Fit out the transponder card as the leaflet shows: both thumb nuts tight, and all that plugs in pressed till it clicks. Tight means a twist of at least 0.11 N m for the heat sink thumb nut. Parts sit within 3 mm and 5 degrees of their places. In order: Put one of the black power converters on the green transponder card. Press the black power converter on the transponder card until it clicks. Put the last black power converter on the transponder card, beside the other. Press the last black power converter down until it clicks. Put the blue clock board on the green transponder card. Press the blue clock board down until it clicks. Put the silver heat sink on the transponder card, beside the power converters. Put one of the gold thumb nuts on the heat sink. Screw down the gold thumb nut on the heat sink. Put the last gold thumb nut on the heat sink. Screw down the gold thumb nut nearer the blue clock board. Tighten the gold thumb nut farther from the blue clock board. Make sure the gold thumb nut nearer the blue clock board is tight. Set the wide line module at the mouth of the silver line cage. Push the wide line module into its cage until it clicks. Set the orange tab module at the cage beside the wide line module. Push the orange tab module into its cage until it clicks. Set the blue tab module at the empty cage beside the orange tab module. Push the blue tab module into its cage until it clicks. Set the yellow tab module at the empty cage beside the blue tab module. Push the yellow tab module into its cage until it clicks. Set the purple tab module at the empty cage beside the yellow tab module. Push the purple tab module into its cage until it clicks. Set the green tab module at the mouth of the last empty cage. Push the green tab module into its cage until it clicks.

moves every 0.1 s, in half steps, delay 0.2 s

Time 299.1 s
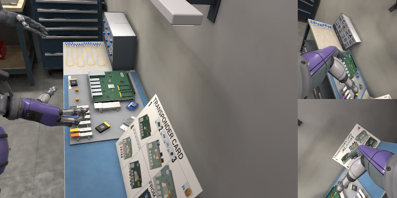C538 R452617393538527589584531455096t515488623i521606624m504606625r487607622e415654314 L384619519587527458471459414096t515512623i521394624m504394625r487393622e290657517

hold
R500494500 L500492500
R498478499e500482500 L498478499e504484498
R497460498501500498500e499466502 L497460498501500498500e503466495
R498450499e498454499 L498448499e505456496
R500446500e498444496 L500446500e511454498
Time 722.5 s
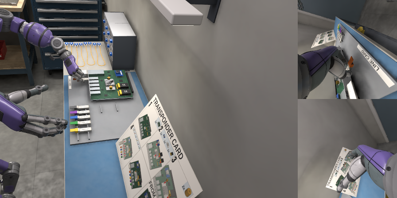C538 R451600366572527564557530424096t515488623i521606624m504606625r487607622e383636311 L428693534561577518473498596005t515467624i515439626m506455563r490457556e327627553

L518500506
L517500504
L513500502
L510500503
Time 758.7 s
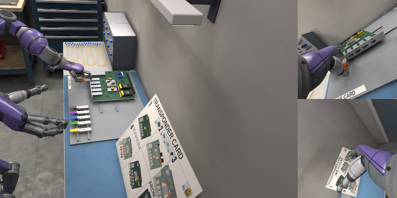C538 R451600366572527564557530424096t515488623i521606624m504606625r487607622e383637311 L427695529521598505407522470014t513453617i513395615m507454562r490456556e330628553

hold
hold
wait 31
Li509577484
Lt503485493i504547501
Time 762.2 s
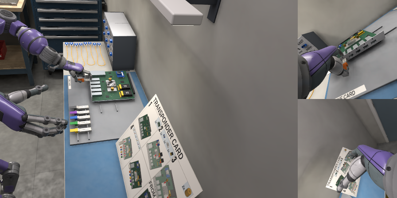C538 R451600366572527564557530424096t515488623i521606624m504606625r487607622e383637311 L427695529521598505407522471014t513453617i514395616m507454562r490456556e330628553

Lt500501500i501511503
Li500499499
L498504499499500509500t499498499i500496498
L498502499t499498500i500496499
Lt499504502i500498501m500500501r500501501
Lt499530508i501501507m500501505r500502504
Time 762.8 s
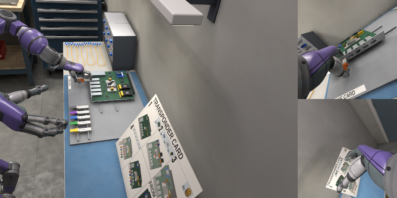C538 R451600366572527564557530424096t515488623i521606624m504606625r487607622e383637311 L426695529520598505407520471019t512457618i514393615m507454562r490456556e331628553

Lt498548505i502503509m500501506r500503506
Lt503545502i503510509m500500506r500502507
Lt504524498i503517507m500500506r500501505
Li502521506m500501505r500500504
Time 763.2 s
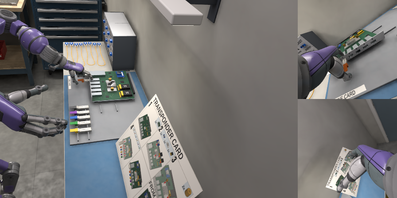C538 R451600366572526564557530424096t515488623i521606624m504606625r487607622e383637311 L426694529519598505406520471056t510493626i514389621m507455568r490459561e331627553

Lt502501500i502519505m500501504
Lt501501500i502517504
Lt500501500i501516504
L491516499t500501500
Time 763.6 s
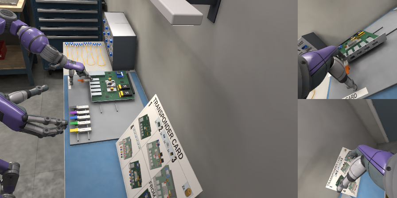C538 R451600366572527564557530424096t515488623i521606624m504606625r487607622e383637311 L428693530520598506407521471065t515507624i516398625m507456574r490459566e331627553

hold
L494516498i501512503
L496514499
hold
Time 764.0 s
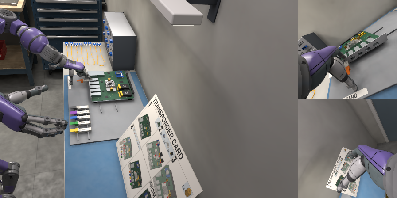C538 R451600366572527564557531424096t515488623i521606624m504606625r487607622e383637311 L427693529521598506407521471065t515508624i516400626m507456574r490459566e331627553

Li500510502
L496512499i500509502
Li500508502
L494512501i500506501
Li500505501
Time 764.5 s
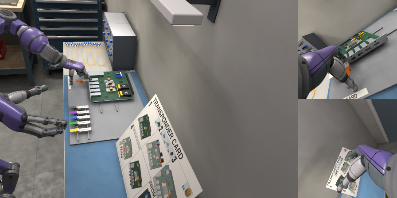C538 R451600366572527564557530424096t515488623i521606624m504606625r487607622e383637311 L428693529520598505407521471064t515508624i515403626m507456574r490459566e331627553

Li500504501
Li500503501
Li500502501
L497510500i500502500
Li500502500
Li500501500
Li500499500
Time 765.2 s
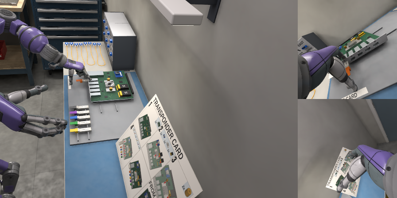C538 R451600366572526564557530424096t515488623i521606624m504606625r487607622e383637311 L427693529520598505407520471064t515508624i515402626m507456574r490459566e331627553

hold
Li500498500
L499508502i500499500
L499502502
L499494502i501499500
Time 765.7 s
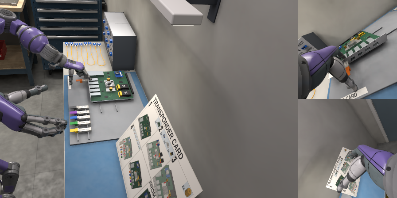C538 R451600366572526564557530424096t515488623i521606624m504606625r487607622e383637311 L427693529519598505406520471066t515509624i515400625m507456574r490459566e331627553

L500484500
L502478501499500504500i500499500
L502480504497502508500
L505482506497504510500
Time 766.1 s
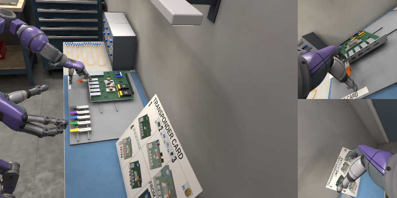C538 R451600366572527564557530424096t515488623i521606624m504606625r487607622e383637311 L427690529518598505406519471066t515508624i516399625m507456574r490459566e330626553

L505482506498504513500
L504484505496502512500
L503486502497502508500
L502492501499502504500
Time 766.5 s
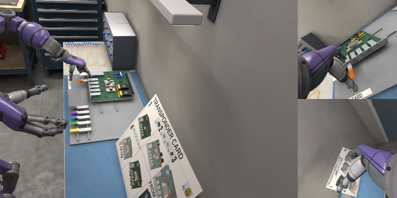C538 R451600366572527564557530424096t515488623i521606624m504606625r487607622e383636311 L427686530510599503404510473066t515508624i515399625m507456574r490459566e332624553

hold
hold
hold
Lm500500501
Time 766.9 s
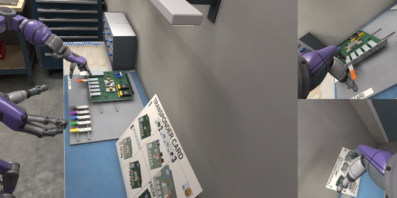C538 R451600366572527564557530424096t515488623i521606624m504606625r487607622e383637311 L428685531507600502404507474066t515508624i515399625m507456574r490459566e332624553

Lt500501500i503497500m499499514
Lt500502499i506496499m498484536
Lt500503499i507496499m499454547
Li506497499m501448535
Lm502456514
Li501499500m501475502
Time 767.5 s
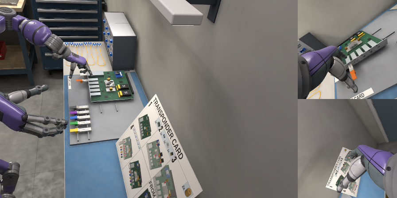C538 R451600366572527564557530424096t515488623i521606624m504606625r487607622e383637311 L428685531507600502404507474084t515511623i522395624m505429619r490459566e332624553

Lt500501500
hold
Lt500497501m500500499
L502504501t500489501i500506501m500506499
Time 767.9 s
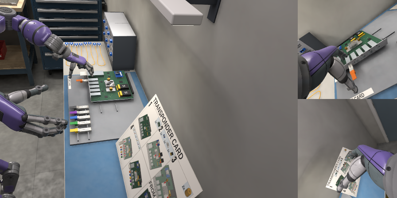C538 R451600366572527564557530424096t515488623i521606624m504606625r487607622e383637311 L428685531507600502404507474096t515512623i524394624m506394626r490459566e332624553

L502510501t500488501i500512501m500512500
L502514501t500496500i500506501m500501500
L502516501t501482501i500510501m500510500r500500499e504496501
L502516501t500499500i500502500m500503500r500501500
